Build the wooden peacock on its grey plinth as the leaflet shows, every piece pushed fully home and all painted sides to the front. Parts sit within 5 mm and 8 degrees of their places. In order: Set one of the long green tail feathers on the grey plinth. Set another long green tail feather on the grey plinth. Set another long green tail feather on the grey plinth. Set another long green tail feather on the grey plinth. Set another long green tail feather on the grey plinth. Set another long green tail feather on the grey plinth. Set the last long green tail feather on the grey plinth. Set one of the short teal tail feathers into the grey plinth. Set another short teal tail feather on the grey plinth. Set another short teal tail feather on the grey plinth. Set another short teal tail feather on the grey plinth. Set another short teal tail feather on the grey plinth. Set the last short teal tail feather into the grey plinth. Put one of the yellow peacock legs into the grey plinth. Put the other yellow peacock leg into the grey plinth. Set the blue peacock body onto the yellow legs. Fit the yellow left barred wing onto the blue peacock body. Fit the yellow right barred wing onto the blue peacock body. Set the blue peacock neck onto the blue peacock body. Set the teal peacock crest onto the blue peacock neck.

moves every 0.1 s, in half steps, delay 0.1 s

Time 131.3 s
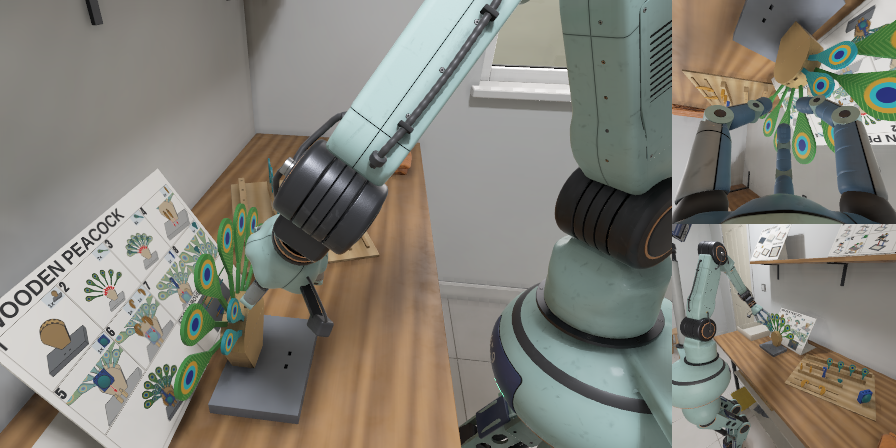C531 R481584362466578553406467489032t500476646i521512647m479512647e559476360

B499467500
B499465500
B499463500
B499462500
B498461500
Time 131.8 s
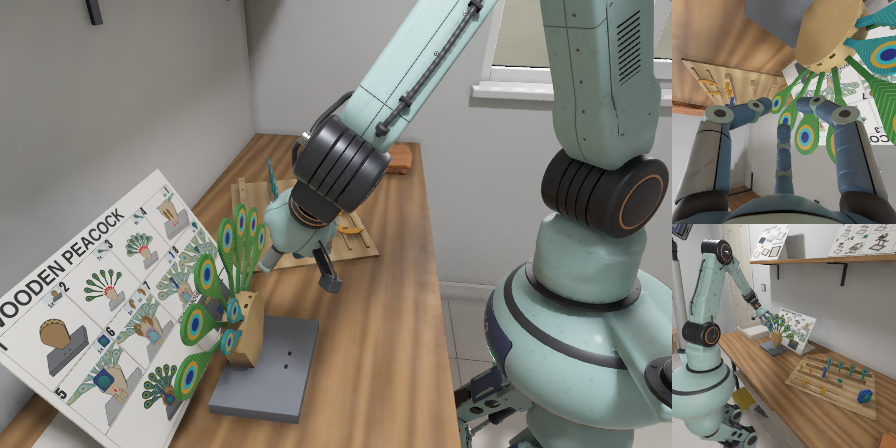C531 R483583380466578553406467489032t500476646i521512647m479512647e561476379

B498461500
B499461500
B499462500
B499463500
B499464500
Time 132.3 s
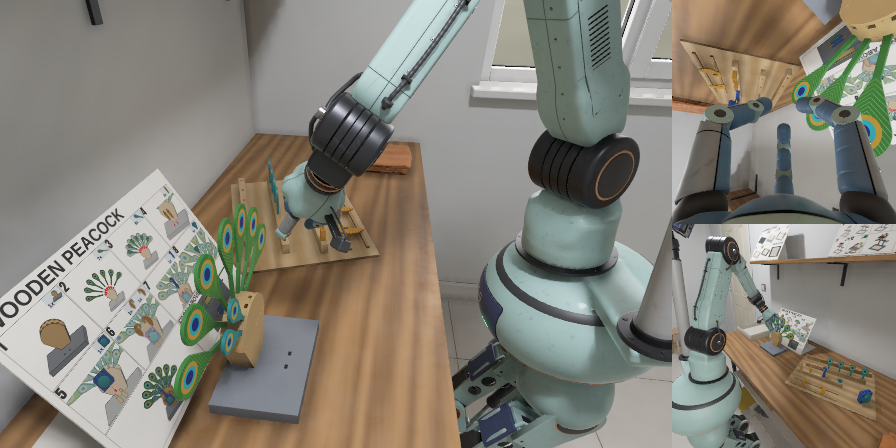C531 R486584401466578553406467489032t500476646i521512647m479512647e564476399

B499466500
B498467500
B499470500
B499473500
B499475500
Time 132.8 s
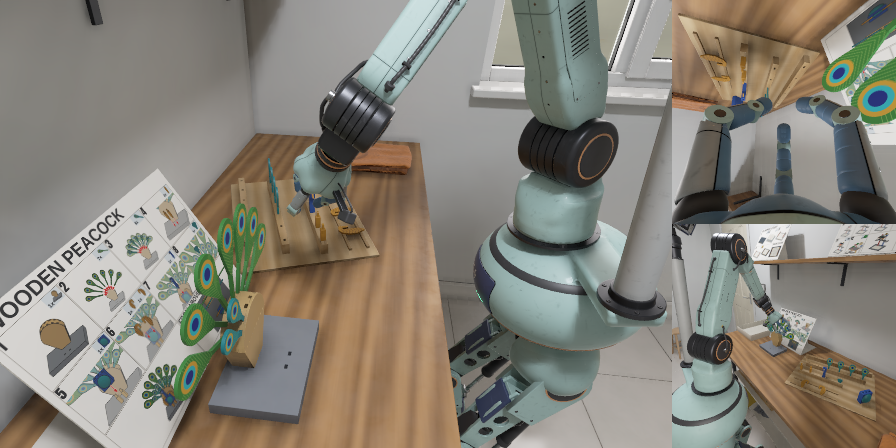C531 R489583419466578553406467489032t500476646i521512647m479512647e567476416

B499478500
B499481500
B500485500
B500489500
B500493500
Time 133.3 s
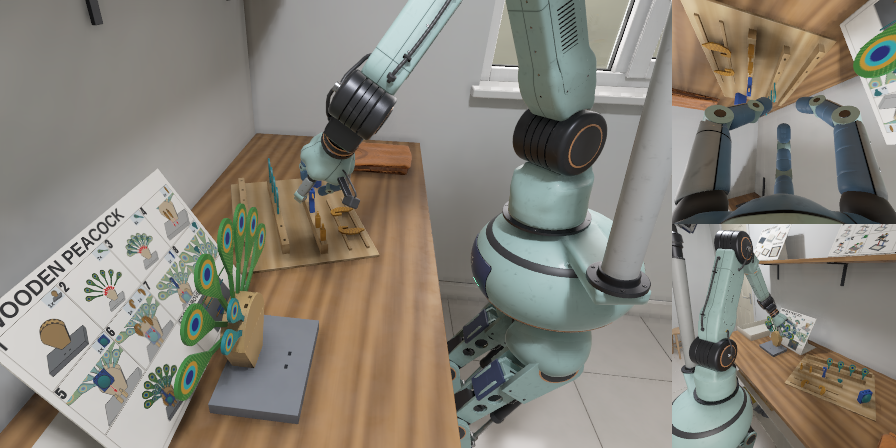C531 R491583429466578553406467489032t500476646i521512647m479512647e568476426

hold
hold
hold
R491504516495498496500
R482510540490496493500
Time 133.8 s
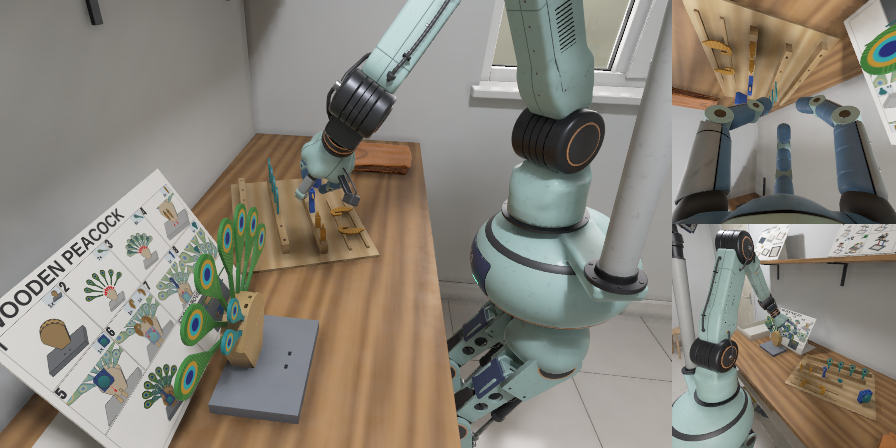C531 R490584430466578553406467488032t500476646i521512647m479512647e568476427

R468518572481494486500
R457524596475490480500
R447528614469488476500
R446530618469488476500
R444530617469486476500
